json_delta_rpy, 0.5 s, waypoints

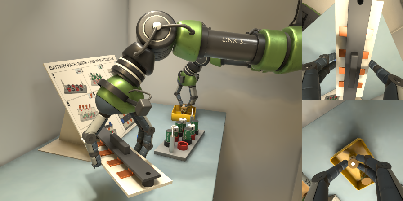R 450 -413 53, -1 1 -100, -75 67 1, 17, tips 0 -18 145, 12 16 146, -12 16 146. L 684 236 124, 0 0 -100, 86 51 0, 74, tips 0 46 145, 12 -45 146, -12 -45 147. Base. Camera 642 675 348, -3 -97 -25, -100 2 4

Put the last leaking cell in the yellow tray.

{"right": {"position": {"x": -0.1, "y": -0.5, "z": 2.1}, "rotation": {"roll": 0.4, "pitch": 0.3, "yaw": -2.0}, "grip": 0.23, "thumb": {"thumb_x": 0.0, "thumb_y": -7.7, "thumb_z": 0.4}, "index": {"index_x": 0.0, "index_y": 7.4, "index_z": 0.3}, "middle": {"middle_x": 0.0, "middle_y": 7.4, "middle_z": 0.4}}, "left": {"position": {"x": -0.1, "y": 0.0, "z": 1.5}, "grip": 0.47, "thumb": {"thumb_x": 0.0, "thumb_y": -23.3, "thumb_z": -3.0}, "index": {"index_x": 0.0, "index_y": 19.4, "index_z": -2.8}, "middle": {"middle_x": 0.0, "middle_y": 19.4, "middle_z": -2.1}}, "base": {"forward": 0.1, "left": 0.0, "turn_left": 0.0}}
